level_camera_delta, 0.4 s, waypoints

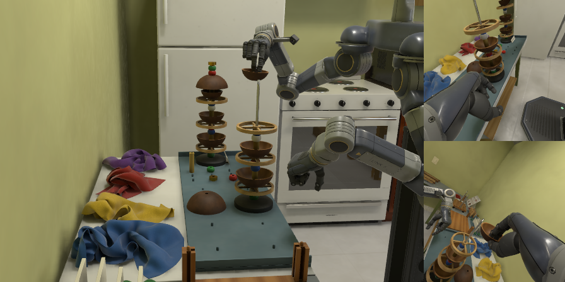R 145 192 1441, -17 81 -56, -24 -58 -77, 0, tips 15 38 123, 23 52 126, 6 53 125, -10 43 56, -22 42 51. L 269 461 1167, 26 91 33, 79 0 -62, 19, tips 15 -23 125, 16 -71 125, 6 -43 74, -10 -40 66, -22 -39 60. Base. Camera 601, 0 28 96, 100 -1 0

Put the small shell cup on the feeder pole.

R506471427499507500500t501515495i498491497m500494497r500500500l500500500 L500500500500500500499t500500500i500500500m500500500r500500500l500500500
